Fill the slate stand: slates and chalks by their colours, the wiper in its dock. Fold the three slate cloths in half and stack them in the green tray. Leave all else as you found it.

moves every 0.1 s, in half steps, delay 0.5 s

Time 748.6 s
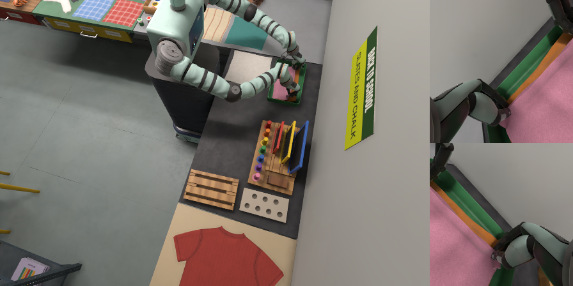C569 R592757413500600500596500471000t514532603i518542603m503538605e505701382 L605758459500600500404500528000t514467603i517455605m503454604e534713523

hold
hold
R496498498
R495498497
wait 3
R497496500500498500500t504532482i498482490m502489493 L497498500t500493498i500508497m500502500
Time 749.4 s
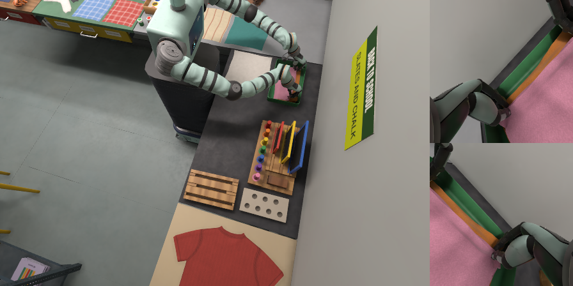C569 R593758413500600500596500471000t514532603i518542603m503538605e506701383 L606759459500600500404500528000t514467603i517455605m503454604e535712522

R498498501t501520492i499491496m501497497 Lt500494498i500507497m500501500
R500498500t499504500i500503501m500508500 L499498498t500496499i500504498m500500501
Rt499499501i500505502m500510500 L502498499t499501501i500498500m500497501
R499496498t499495501i499508501m500512500 L502498499t499505501i500494500m500495501
R500496497t499496501i499505501m500508500 Lt499505501i500493500
R502496499501500502500t499495500i500505500m500506500 L502496499t499506501i500493500m500496500
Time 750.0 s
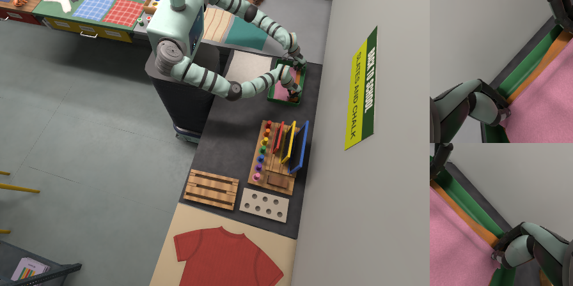C569 R593758412500600500596500472000t514532603i518543604m503538605e505701383 L606759459500600500404500528000t514467603i518456605m503454604e534712522

R502496499i500502500m500502500 Li500496500
Rt500497500i500503500m500502501 L502496499t500503500i500497500m500498500
R500496500t500497500m500501500 L502496499t500502500i500498500m500498500
R502496499i500502500m500502500 L502496499t500502500m500498500
Rt500498500 L502496499
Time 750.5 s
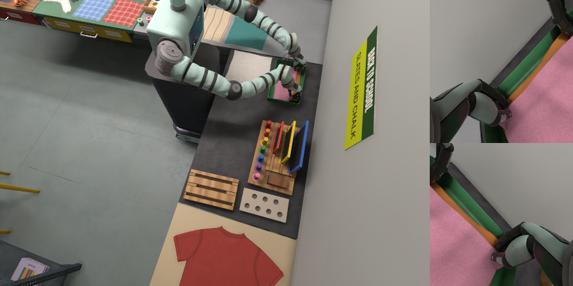C569 R594758412500600500596500472010t513529605i517550605m504551605e506701384 L607760459500600500404500528009t513472604i518450605m503449605e535712521

Ri500501500
hold
hold
hold
hold
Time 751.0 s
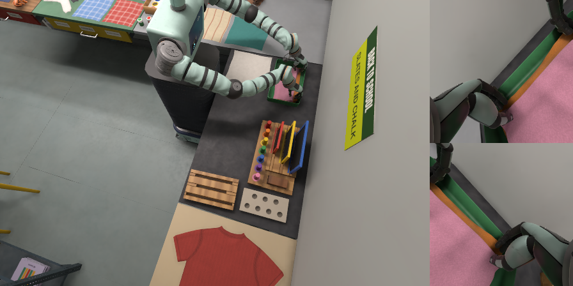C569 R595758412499600500596501472017t512525604i517554605m503554605e506700385 L608760458500600500404500528017t512475604i518446605m503446605e535712520

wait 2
R499492498 L500490500
R502488499 L503486500
R503486497499500498500 L502486499
R503486497 L503486497i500499500
R500484497 L503484497
R499482498t500497500i500503500m500502500 L502480499t500502500i500497500m500497500
R490476501e502490487 L491472502
R480470504m500502500e499492477 L483468504t500503500
